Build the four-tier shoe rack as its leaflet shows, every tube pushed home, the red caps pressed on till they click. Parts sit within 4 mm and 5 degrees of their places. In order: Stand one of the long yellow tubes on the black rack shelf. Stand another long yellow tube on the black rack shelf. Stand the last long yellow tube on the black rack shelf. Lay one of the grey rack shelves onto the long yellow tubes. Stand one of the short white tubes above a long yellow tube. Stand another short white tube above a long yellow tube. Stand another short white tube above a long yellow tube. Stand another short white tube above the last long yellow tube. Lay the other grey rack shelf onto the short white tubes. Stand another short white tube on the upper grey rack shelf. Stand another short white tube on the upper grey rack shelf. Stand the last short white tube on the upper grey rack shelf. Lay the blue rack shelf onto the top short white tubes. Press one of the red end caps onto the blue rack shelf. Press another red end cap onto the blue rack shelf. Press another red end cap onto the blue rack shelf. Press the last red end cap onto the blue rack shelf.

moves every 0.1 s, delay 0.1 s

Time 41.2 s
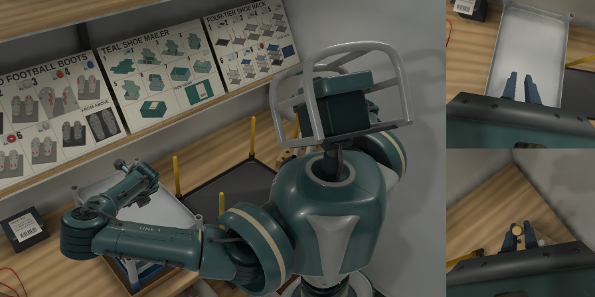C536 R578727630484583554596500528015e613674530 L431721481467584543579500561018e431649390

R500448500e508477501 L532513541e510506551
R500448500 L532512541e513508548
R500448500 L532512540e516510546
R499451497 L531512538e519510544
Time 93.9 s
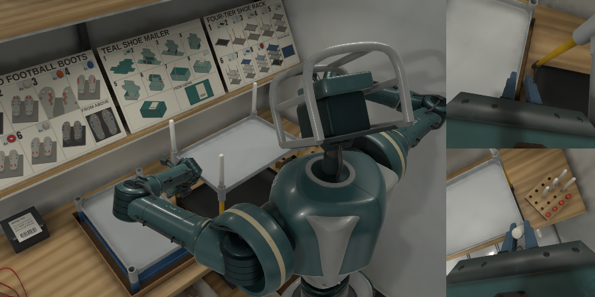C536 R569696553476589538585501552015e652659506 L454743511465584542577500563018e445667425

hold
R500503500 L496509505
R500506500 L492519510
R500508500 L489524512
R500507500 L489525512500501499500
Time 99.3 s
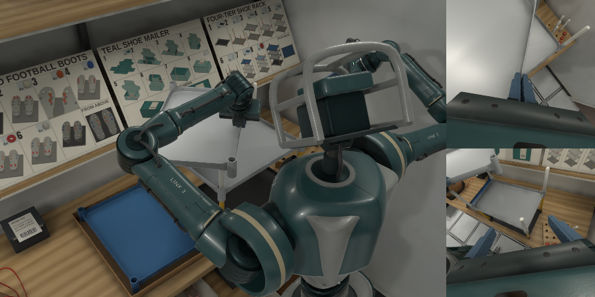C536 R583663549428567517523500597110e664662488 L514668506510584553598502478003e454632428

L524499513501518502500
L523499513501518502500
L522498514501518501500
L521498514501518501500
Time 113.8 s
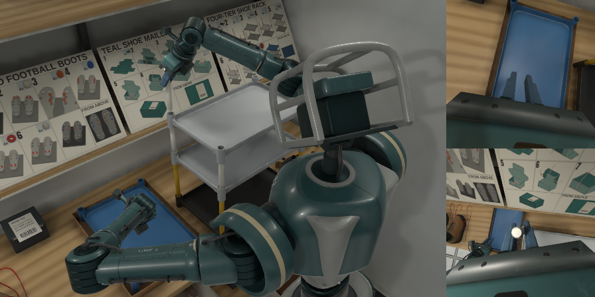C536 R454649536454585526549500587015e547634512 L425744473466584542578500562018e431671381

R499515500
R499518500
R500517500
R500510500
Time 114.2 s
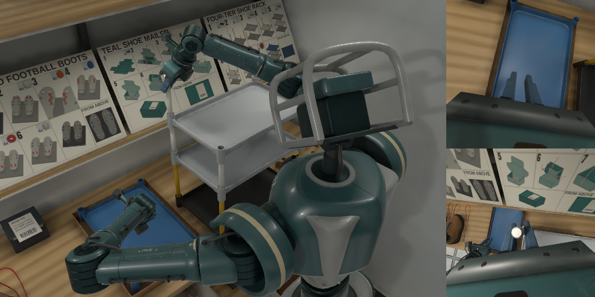C536 R453656536454585526549500587015e548638515 L425744473466584542578500562018e431671381

hold
R500500500
hold
R500501500
R500503500
R500506500
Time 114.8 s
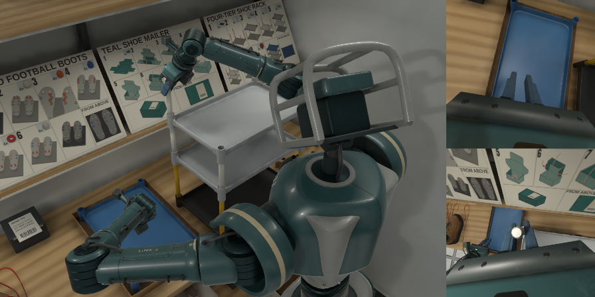C536 R453657536454585526549500587015e549638515 L425744473466584542578500562018e431671381

R500507500
R501507500
R501503500
R500501500499500499519
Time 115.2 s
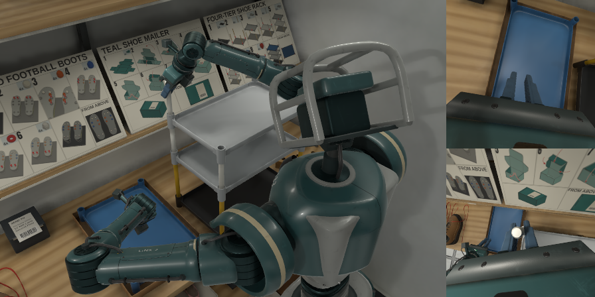C536 R454659536453584526550500587015e549639517 L425744473466584542578500562018e431671381

hold
hold
hold
hold
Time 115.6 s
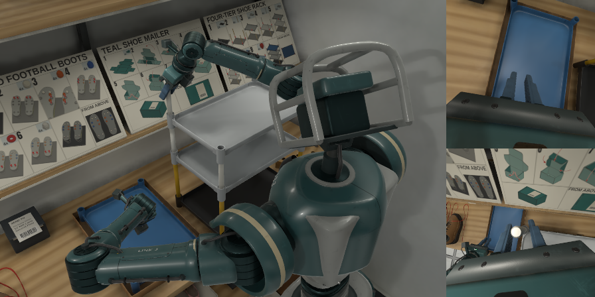C536 R453659536454585526550501587034e549639516 L425744473466584542578500562018e431671381

hold
hold
R507485496
R514470492e510483500
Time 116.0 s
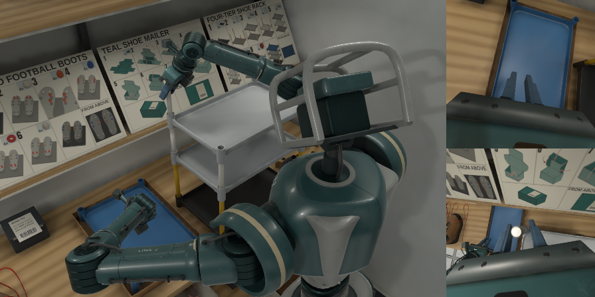C536 R454659536454585526550500587034e549638516 L425744473466584542578500562018e431671381

R522458490e514477500
R527458493e517479502
R536470505500503500500e527487510
R545486518500506500500
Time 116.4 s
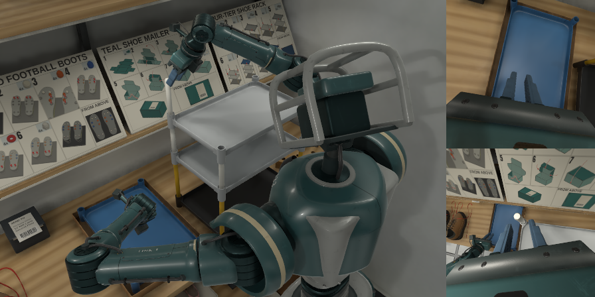C536 R464642532454585526550500587034e558630518 L425744473466584543578500562018e431671381

R550495527500507500500
R550498529500507500500
R549501529500507499500
R549501529500507499500e541505512
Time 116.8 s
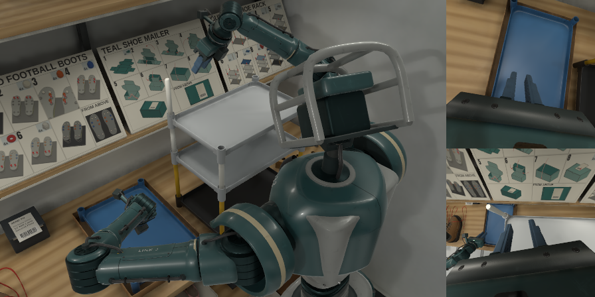C536 R485640544457585531559500581034e575633526 L425744473466584542578500562018e431671381

R550501529500507500500e541506510
R550500529500507500500e539506507
R550500529499506499500e537507504
R550500528499506499500e536507502
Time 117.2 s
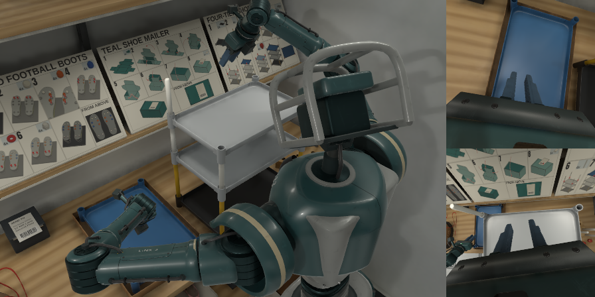C536 R507640556460585535567500575034e593635529 L425744473466584542578500562018e431671381

R550501528500507500500
R550500528500507500500
R550500528500507499500
R549500528500507499500
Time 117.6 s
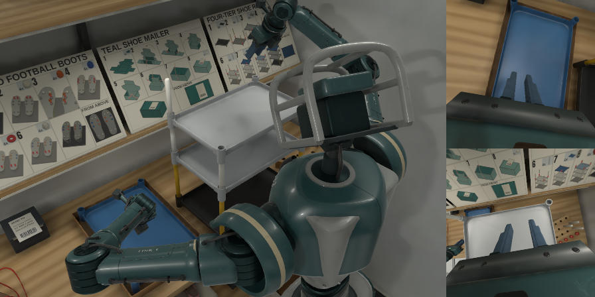C536 R528640568464585539574501568034e607639529 L425744473466584542578500562018e431671381

R549500528500507500500
R550501529500507500500e526504494
R550501529500507500500
R550500528500507500500
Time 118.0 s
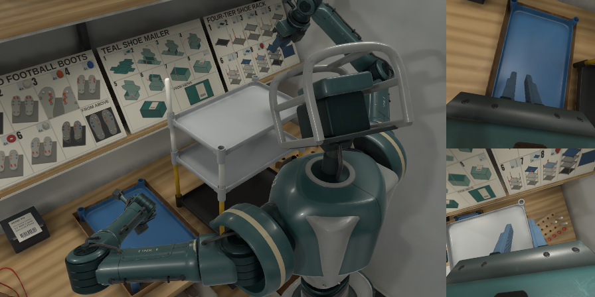C536 R550640581468585542580500560034e618642527 L425744473466584542578500562018e431671381

R549500527500507499500
R550501528500507499500
R550505528500508500500
R549511528500508500500
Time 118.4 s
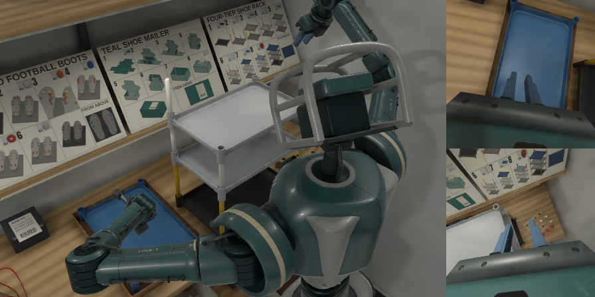C536 R571640593473585545586500551034e624644525 L425744473466584542578500562018e431671381

R545520526501508500500
R540530523501508499500e519512493
R532540519500507499500e520515492
R524546514500506500500e520519492
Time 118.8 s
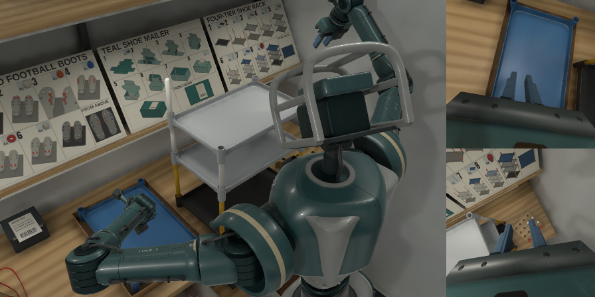C536 R590651604479585548591500541034e631649523 L425744473466584542578500562018e431671381

R516552510500505500500e520519491
R510554507500505500500e520517488
R506554504501505500500
R505554503500504500500
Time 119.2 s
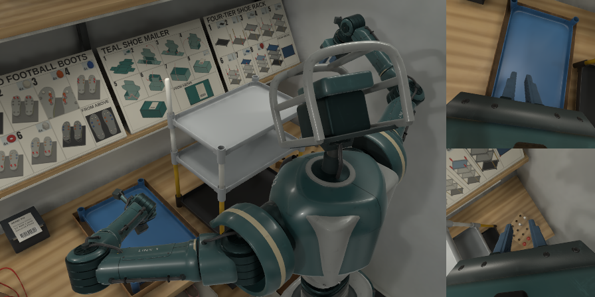C536 R596673608482585550594500534034e639656519 L425744473466584542578500562018e431671381

R507555501500504500500
R508556500500504500500
R508555497500503500500
R508554494
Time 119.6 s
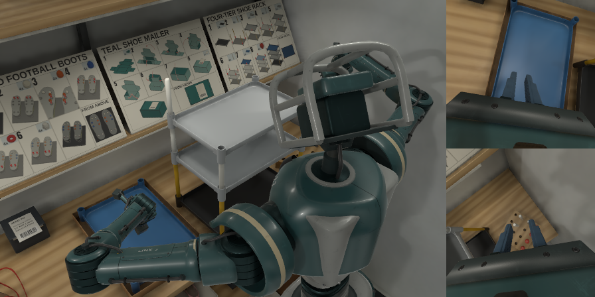C536 R599698608485585550596500528034e644660515 L425744473466584542578500562018e431671381

R510553491
R510553490
R509553493
R506553497
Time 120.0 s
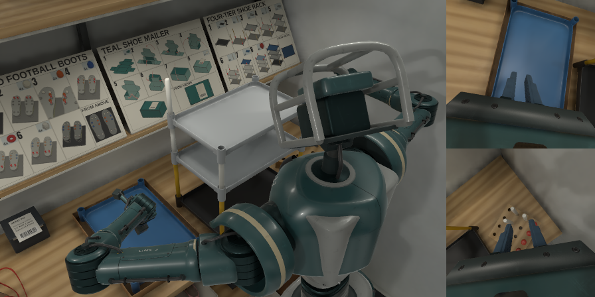C536 R603721604485585550596500527034e647662512 L425744473466584542578500562018e431671381

R502544505
R498533510501500499500
R498518507
R500505502
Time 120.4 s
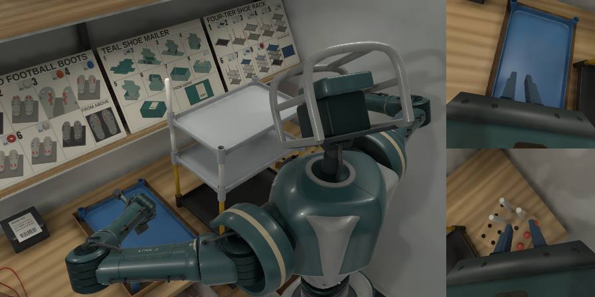C536 R603739607486585551596500527034e642665516 L425744473466584542578500562018e431671381

R501500500
hold
R499502502
R498511508
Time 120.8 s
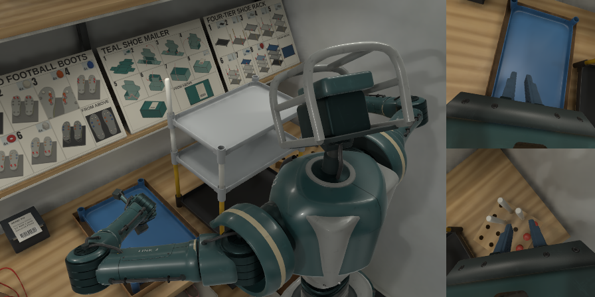C536 R604739607486585551596500527034e642665516 L425744473466584542578500562018e431671381

R496522514e481508514
R495529518e473510518
R494528520500500501500
R496524516
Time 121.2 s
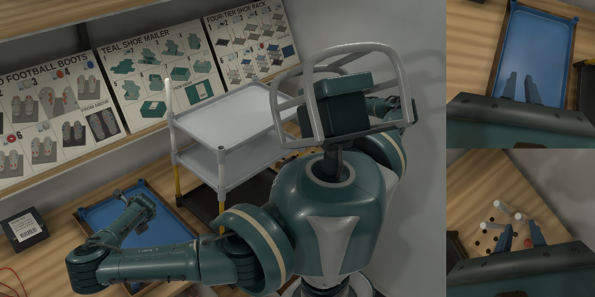C536 R602749613486585551596500527034e632670523 L425744473466584542578500562018e431671381

R497519511
R499510506
hold
R500500500
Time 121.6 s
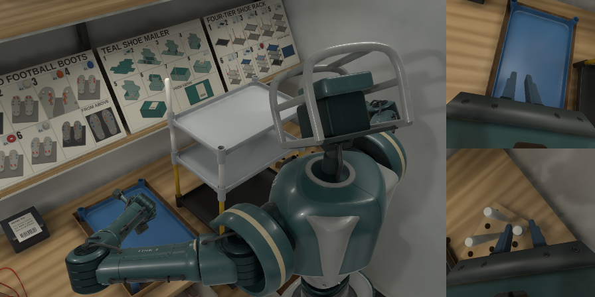C536 R601755618485585551596500527034e626674525 L425744473466584542578500562018e431671381

R500500500500500500466
R500500500
hold
hold
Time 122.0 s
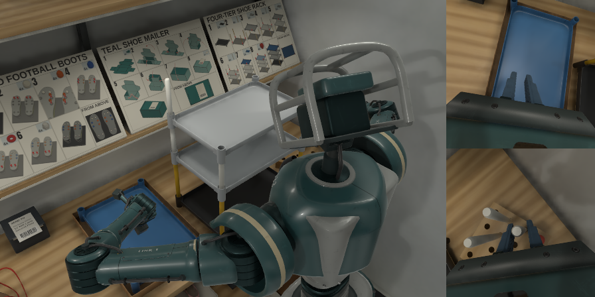C536 R601755617485585551596501527017e626674525 L425744473466584542578500562018e431671381

hold
hold
R500497500
R500484500
